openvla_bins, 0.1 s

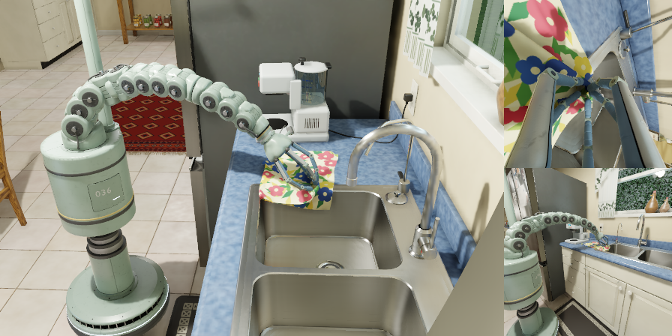R 193 46 1415, 71 69 11, -13 28 -95, 25, tips 0 -25 191, 8 -3 190, 4 6 190, -15 20 191, -20 -7 191. Camera 1707, -2 -87 -49

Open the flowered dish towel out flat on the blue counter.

128 128 128 128 128 128 43 128 128 128 129 128 128 129 129 128 128 128 128 128 128 128
